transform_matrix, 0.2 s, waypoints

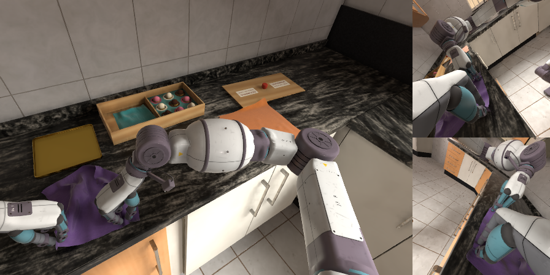R 598 13 21, 0 1 -100, -2 100 1, 0, tips 22 44 153, 24 70 156, 9 54 93. L 598 175 51, 1 0 -100, -6 100 0, 0, tips 22 -49 153, 24 -69 155, 9 -56 79. Base. Camera 226 -8 662, 61 -38 -70, -47 -88 7
right matrix: -1.000 -0.015 -0.002 0.598 -0.015 1.000 0.007 0.013 0.002 0.007 -1.000 0.021; gripper: 0.000; thumb: 0.022 0.044 0.153; index: 0.024 0.070 0.156; middle: 0.009 0.054 0.093
left matrix: -0.998 -0.064 0.012 0.598 -0.064 0.998 -0.001 0.175 -0.011 -0.001 -1.000 0.051; gripper: 0.000; thumb: 0.022 -0.049 0.153; index: 0.024 -0.069 0.155; middle: 0.009 -0.056 0.079
base: 0.000 0.000 0.000

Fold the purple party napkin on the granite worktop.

right matrix: -1.000 -0.019 -0.005 0.596 -0.019 1.000 -0.003 0.013 0.005 -0.003 -1.000 0.017; thumb: 0.022 0.047 0.153; index: 0.026 0.062 0.154; middle: 0.008 0.054 0.093
left matrix: -0.998 -0.064 0.011 0.598 -0.064 0.998 0.000 0.174 -0.011 -0.001 -1.000 0.050; gripper: 0.001; thumb: 0.024 -0.067 0.147; index: 0.028 -0.051 0.149
